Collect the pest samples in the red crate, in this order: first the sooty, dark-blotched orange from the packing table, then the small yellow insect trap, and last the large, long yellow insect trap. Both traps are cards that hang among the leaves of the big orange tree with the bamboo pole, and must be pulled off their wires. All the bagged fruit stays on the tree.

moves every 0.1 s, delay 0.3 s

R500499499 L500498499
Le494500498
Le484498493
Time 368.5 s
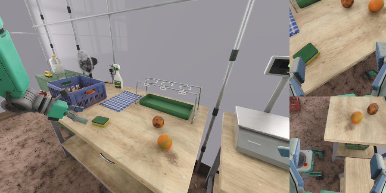C526 R575560287433559545560508579116e643501188 L432576361569559541556491418116e422470308 E528526

L499499498e478498490
R499498498 L502498500500500501486e490498493
L511495504498502504500e520497501
L523491510496503508500e555495507
L536488515494504511500e574496504
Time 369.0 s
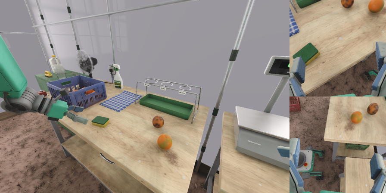C526 R576560287433560545560508579116e643501188 L432576361569559541556491418116e416469305 E528526

L545486517493504513500e574498496
L547485516495503513500e566501490
L547487516497502511500e559504488
L547491516498500510500
L548494515499499509500e543508488
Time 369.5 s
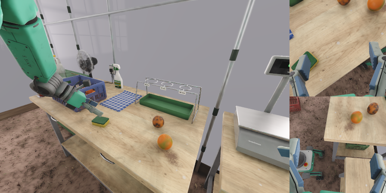C526 R576560287433560545560508579116e643501188 L448572368560574530553493415102e442467305 E528526

L548498514500497507500
L547502513500495506500e528509493
L547507513500494505500e515506497
L546511512501492504500e508506502
L544516511500490503500e508509507
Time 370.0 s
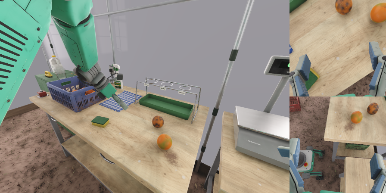C526 R575560287433559545560508579116e642501188 L477569378544585529556500417102e471471297 E528526

L543520511500489502500e511513511
L542524511499487501500e517518514
L539527510498485501500e523524513
L534529510497484500500e527528512
L528527508497485500500e527529510
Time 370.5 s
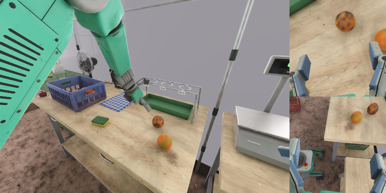C526 R575560287433559545560508579116e642501188 L502579384532588535570503429102e478477300 E528526

L518519505498489500500e519522507
L509510502498493500500e510514505
L502503501e504507503
Le502504502
hold
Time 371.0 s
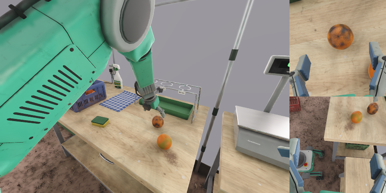C526 R575560287433559545560508579116e641501188 L515591388523590537585501447102e488488304 E528526

hold
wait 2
L497498499
L496497499
hold
hold
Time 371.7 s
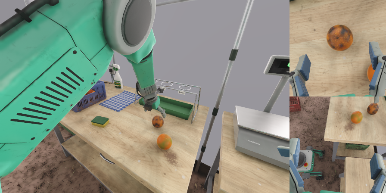C526 R575560287433559545560508579116e642501188 L515592388523590537585500447102e488488304 E528526

hold
L500506501e500506507
L502513504e498510514
L505521508
L506525511501499499500
L507528510
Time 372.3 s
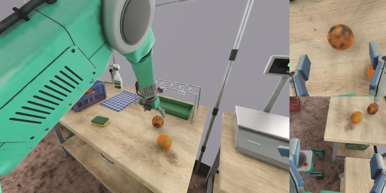C526 R575560287433559545560508579116e642501188 L516593388523590537585500447102e487489307 E528526

L507527510
L507527510
L506526509
L504520507
L502511504
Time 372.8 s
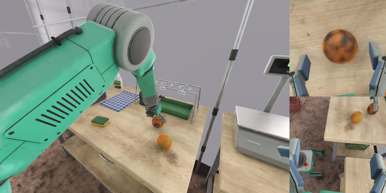C526 R575560287433559545560508579116e642501188 L520608394523590537585500448102e489501315 E528526

L500504501
hold
hold
hold
L499498500500500500465
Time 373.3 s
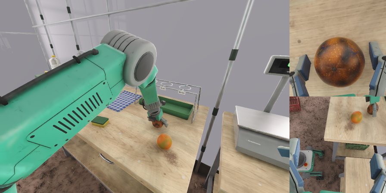C526 R575560287433559545560508579116e642501188 L522616397523590538585500448102e490507318 E528526

hold
hold
hold
hold
hold
hold
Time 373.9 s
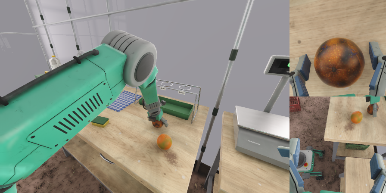C526 R575560287433559545560508579116e642501188 L522616397523590538585500448097e491507318 E528526

hold
hold
hold
L497489498
L497478497
L495463494
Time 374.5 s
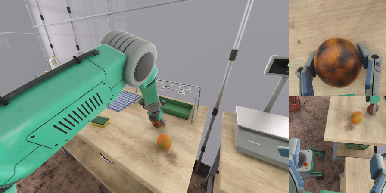C526 R575560287433559545560508579116e642501188 L522616397523590538585500448071e491507318 E528526

L493454488
L490450482500501500500
L487453477
L484458472500501500500e482463478
L482462469500501499500
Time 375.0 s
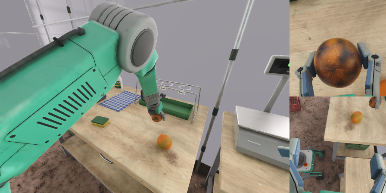C526 R575560286433559545560508579116e642501188 L520597392523590538585500447071e489493309 E528526

L480464467500502499500
L481467468
L486474474
L491483483
L495492492
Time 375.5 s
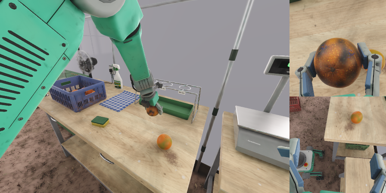C526 R575560287433559545560508579116e642501188 L511578376525589538584500445071e478473294 E528526

hold
hold
hold
hold
B500503501
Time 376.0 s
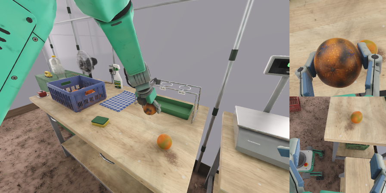C526 R575560287433559545560508579116e642501188 L509574372525589538584500445071e477470289 E528526

B499508503
L497498500 B498514506
B498520508
B497526510
B496531513
B496535515
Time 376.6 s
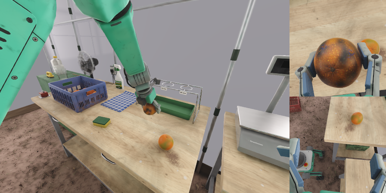C525 R574560287433559545560508579116e639501191 L508574372524589538584500445071e473470291 E528526

B495540517
B494544518
B493549521
B493554523
B493558524
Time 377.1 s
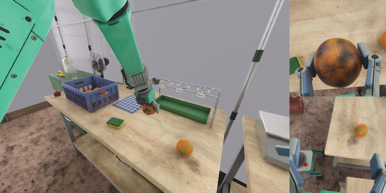C525 R574560287433559545560508579116e638500191 L508574373525589538584500445071e471470291 E528526

B492561525
B491564527
B491567528
B491569529
B490571530
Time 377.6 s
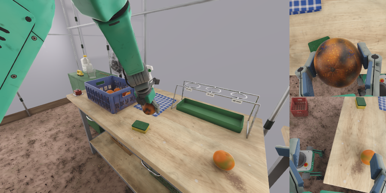C525 R574560287433559545560508579116e640500189 L508574373525589538584500445071e474470290 E528526

B490573531
B490573531
B490574531
B489574531
B490575531
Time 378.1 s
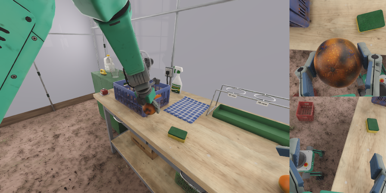C526 R574560287433559545560508579116e638501192 L508574372525589538584500445071e471470291 E528526

B490573531
B490572530
B490571530
B491568528
B491565528
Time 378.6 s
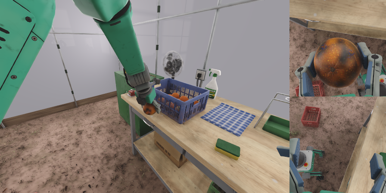C526 R575560287433560544560508579116e638501191 L509574372525589538584500445071e472470290 E528526

B491563527
B492560525
B493556523
B493553522
B493549520
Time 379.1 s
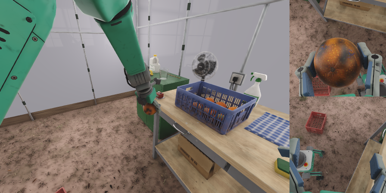C526 R575560287433560545560508579116e640501190 L509574372525589538584500445071e474470290 E528526

B494544518
B495538517
B496534515
B497529512
B498523509
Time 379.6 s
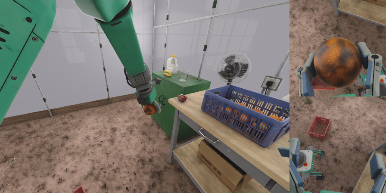C526 R575560287433560545560508579116e641501189 L509574372525589538584500445071e476470289 E528526

B498517507
B498512505
B499506503
hold
hold
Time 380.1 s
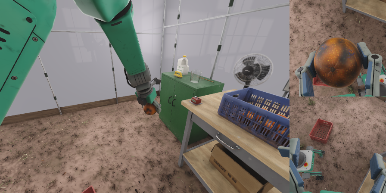C526 R576560286433560544560508579116e643501187 L510574372525589537584499445071e478470288 E528526

hold
hold
hold
hold
hold
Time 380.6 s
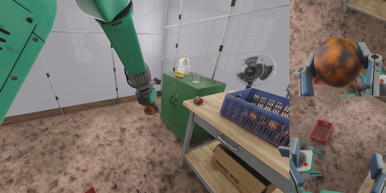C526 R575560287433559545560508579116e642501188 L509574372525589538584500445071e477470289 E528526

R498500500 L498500500
R498504499e501507502 L498504499e503508501
R499508499e500512501 L499508499e503513500
R499512499e500516501 L498512499e502517500
R498515500e501519502 L498515499e502519500
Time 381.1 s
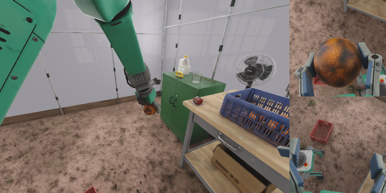C526 R575560287433559545560508579116e642502188 L509574372525589538584500445071e477471289 E528526

R498519500e501522502 L498519499e502522501
R499522499e501523502 L499522499e502524503
R499526499e502524503 L499525499e502525505
R498523499e501523503 L499522499e502524503
R498521499e501523502 L498520500e502523502
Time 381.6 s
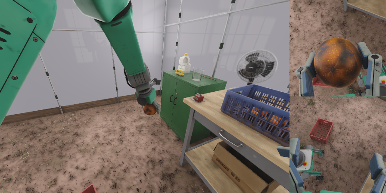C526 R575560287433559545560508579116e642502188 L509574372525589538584500445071e477472290 E528526

R498519499e501522501 L498518500e503522501
R499518499e500521501 L498518499e503522500
R499518500e500521501 L499518499e503522500
R499519500e501522502 L499519499e502522501
R498519499e501522502 L499519499e502522501
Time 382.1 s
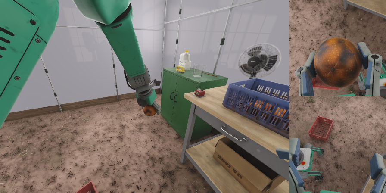C526 R575562287433559545560508579116e642502189 L509576372525589538584500445071e477471290 E528526

R499518499e500521501 L498518500e502522500
R499519499e500521501 L498518499e502523500
R498521499e501523502 L499520499e502523501
R498519500e501522502 L499520499e503523501
R499518500e501522501 L499519500e503522501
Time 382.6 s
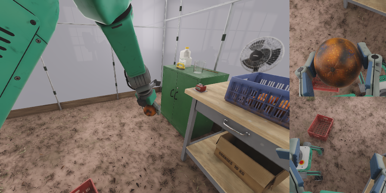C526 R575562287433559545560508579116e642503189 L509575372525589538584500445071e477472290 E528526

R499517499e500521501 L498517500e502521500
R499518499e500521501 L498517499e502521500
R498519499e500521502 L498518499e502522501
R498519500e501522502 L499519499e502522500
R499519499e501522501 L499519499e502523501
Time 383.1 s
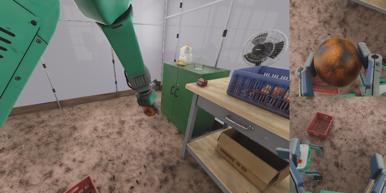C526 R575562287433559545560508579116e642503189 L509576372525589538584500445071e477472290 E528526

R499520499e501522501 L499519499e502523501
R499518499e500522501 L499518500e503522500
R499519500e501522502 L499519500e503523501
R499519500e501522502 L498519499e502522501
R498518499e500521501 L498518499e502521500
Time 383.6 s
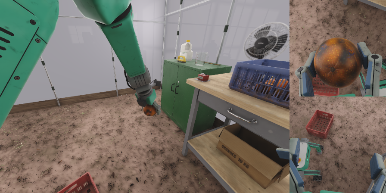C526 R575562287433559545560508579116e642503189 L509576372525589538584500445071e477472291 E528526

R498517499e500521501 L499517499e502522500
R499519499e500522501 L499518499e502522500
R499520500e501522502 L499519500e502523501
R499519500e500522501 L499519500e503523501
R499517500e500521501 L499517500e503522499
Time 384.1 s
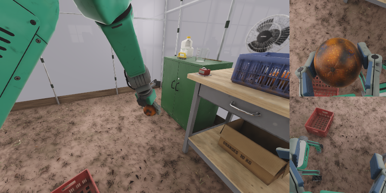C526 R575562287433559545560508579116e642503189 L509575372525589538584500445071e477472290 E528526

R499515499e500521500 L498514499e503521497
R499511499e500517499 L498510499e502518497
R499507499e500511500 L499507499e502512499
Re500505501 L499503500e502507501
hold
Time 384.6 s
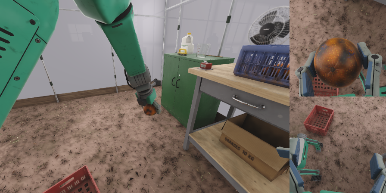C526 R575561287433559545560508579116e642501189 L509574372525589538584500445071e477471290 E528526

hold
L498500499
L492508499500499500500
L485518499500497500500
L477529499499495500500
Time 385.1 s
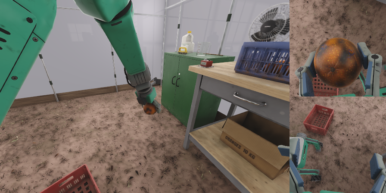C526 R575560287433559545560508579116e642501188 L509573372525589538584500445071e477470289 E528526

L472537499499493500500
L469542498499493500500
L468542498499493500500
L467541497499493500500
L467540496499492500500
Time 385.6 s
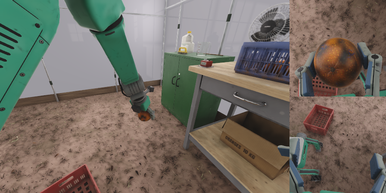C526 R575560287433559545560508579116e642501188 L499588372521590539588500453071e468473304 E528526

L467540494499492500500
L468540493499493500500e464531537
L468539493499493500500e467534533
L467539491499493500500
L467538490499493500500
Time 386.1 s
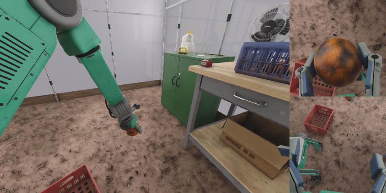C526 R575560287433559545560508579116e642501188 L482611370516591539594499465071e445486327 E528526

L466538489499493500500
L466538488499492500500
L466537486499492500500
L467536484499493501500e475537511
L466536483498493500500e476536508
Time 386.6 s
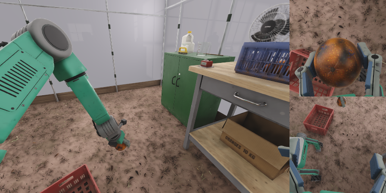C526 R575560287433559545560508579116e642501188 L466631366511591540597499476071e429503338 E528526

L466535483499493500500
L466534481499493500500
L467533480499493500500
L466533480499492500500
L466532478499493500500
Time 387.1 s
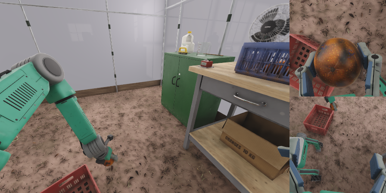C526 R576560287433559545560508579116e643501188 L446654357504592538600499492071e410528344 E528526

L466532477499493501500e479532494
L466531477499493501500e482532492
L467531477499493500500
R500499499 L466531478499493500500e472533483
L466531478499493500500
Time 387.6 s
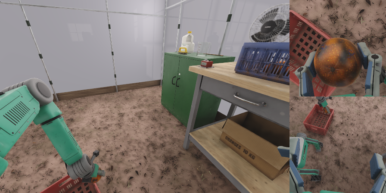C526 R576560287433560545560508579116e643501188 L428672346499593537600499505071e397546340 E528526

L467531477499493500500e478530482
L470529479499493500500e481528482
L476521484499495500500
L485512490499497500500e492511491
L493504495
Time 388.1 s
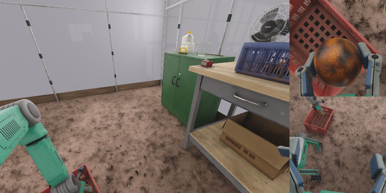C526 R576560287433560545560508579116e643501188 L412689335494594535599500517071e386560333 E528526

hold
hold
hold
L501498499
L501503500
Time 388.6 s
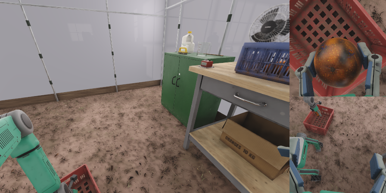C526 R576560287433560545560508579116e643501188 L405696331492594533597500523071e382566329 E528526

L500512501
L499523502e505524495
L498534503e503532489
L497540503e507537488
L498541503501500499500e510538488
L500541501e510538485
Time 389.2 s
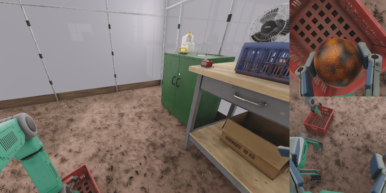C526 R576560287433560545560508579116e643501188 L404704332492594533597501523071e385575327 E528526

L500540500e510538481
L500539500e511538478
L500539500e514538477
L500538499e517537476
L500536500e519536474
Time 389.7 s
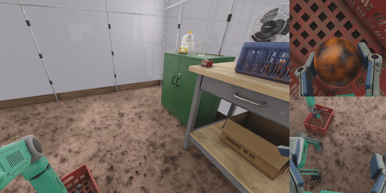C526 R576560287433560545560508579116e643501188 L404728333493594534597500523071e391596318 E528526

L500531500e518533473
L500523500e516527477
L500515500e514519483
L500509500e511513487
L500505500e507508492
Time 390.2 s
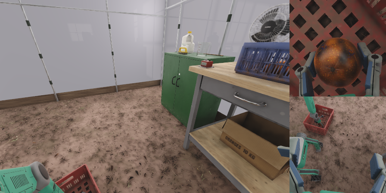C526 R576560287433560545560508579116e643501188 L404748333493594533597500523071e400615304 E528526

Le503504497
hold
hold
hold
hold
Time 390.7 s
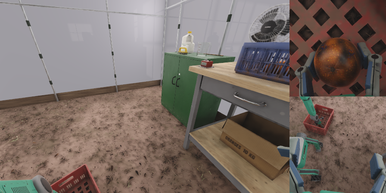C526 R576560287433560545560508579116e643501188 L404753333493594534597500523071e403619300 E528526

L501497500
L502497501
hold
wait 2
L500499499500500500522
hold
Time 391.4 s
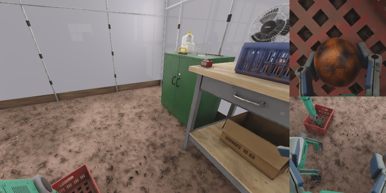C526 R576560287433560545560508579116e643501188 L404753333493594534597500523071e403618301 E528526

hold
hold
hold
hold
hold
hold
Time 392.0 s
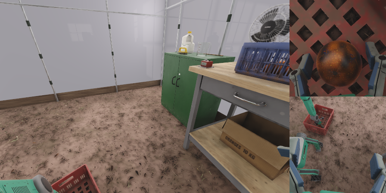C526 R576560287433560545560508579116e643501188 L404753333493594534597500523094e403618301 E528526

R502498500501502500464 L500489497
R505497501502503500500 L500478494
R508497502503505501500 L500465492
R510497502504506501500 L501456490
R511496502505507501500 L500447493
R511496503505507501500 L500444497
R512497503505508501500 L500443500
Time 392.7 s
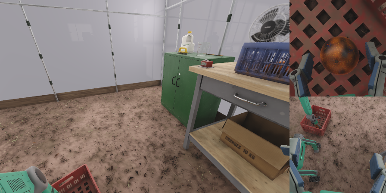C526 R578560288435558550565506576101e643502185 L405742330492594534597500523094e391606308 E528526

R512496503505508501500 L500444500
R512496503505507500500 L502444502501501500500
R512496503504507500500 L504444504
R512496503504507501500 L510445509504502500500
R511496502505508501500 L515447513507503500500
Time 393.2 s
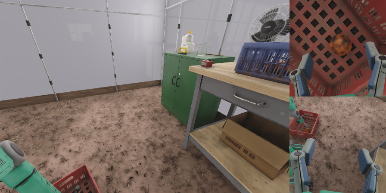C526 R584558290442551563574501567080e644504180 L405713329492594534597500523094e374582314 E528526

R512497503505508501500 L521450518509505500500
R511497503504507501500 L526454522511505500500
R512497503504507501500 L530457525513506500500
R512496503505507501500 L532459527514507500500
R512496502505508501500 L532460528514506500500e502500502
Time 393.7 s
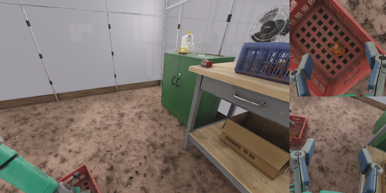C526 R591557292451545575583497556080e644505176 L412685336494590544599498517094e366567313 E528526

R512496502505508500500 L533461528514506500500
R511496503505507500500 L533461527514507500500
R511496503504507501500 L533461527514507500500
R512497503504507501500 L533460526514506500500
R511496503505507501500 L534459525515506500500
